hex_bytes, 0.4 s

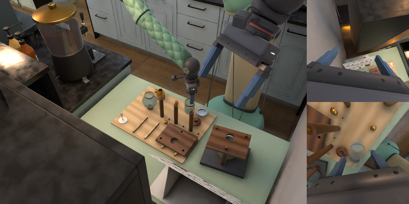R 129 1031 1027, 0 100 0, -14 0 99, 75. L 118 390 415, -49 81 -33, -49 6 87, 110. Camera 1164, -5 72 69, 100 7 0

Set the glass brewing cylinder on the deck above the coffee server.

7F27E28098008007FF51C7FF7FA804800800800000
